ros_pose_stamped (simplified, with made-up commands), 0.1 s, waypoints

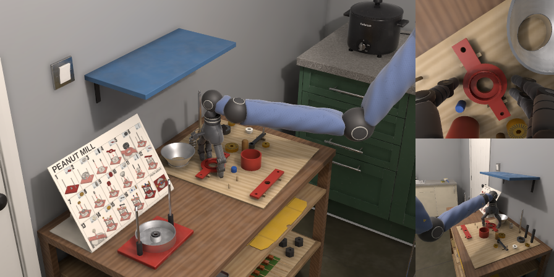R 759 -596 829, 0 0 -100, 10 -100 0, 109, tips 0 -66 177, 15 65 178, -15 65 178. Base. Camera 1410 1324 2129, -27 -82 -51, -95 32 -1
pose: {position: {x: 0.7587, y: -0.5958, z: 0.8294}, orientation: {x: 0.999, y: 0.049, z: -0.002, w: 0.001}}
gripper: {position: 0.1091}
thumb: {thumb_x: 0.0000, thumb_y: -0.0662, thumb_z: 0.1771}
index: {index_x: 0.0152, index_y: 0.0653, index_z: 0.1780}
middle: {middle_x: -0.0152, middle_y: 0.0654, middle_z: 0.1782}
base: {forward: 0.0000, left: 0.0000, turn_left: 0.000}

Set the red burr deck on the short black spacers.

pose: {position: {x: 0.7593, y: -0.5956, z: 0.8300}, orientation: {x: 0.999, y: 0.049, z: -0.002, w: -0.004}}
gripper: {position: 0.0983}
thumb: {thumb_x: 0.0000, thumb_y: -0.0607, thumb_z: 0.1771}
index: {index_x: 0.0152, index_y: 0.0608, index_z: 0.1780}
middle: {middle_x: -0.0152, middle_y: 0.0609, middle_z: 0.1782}
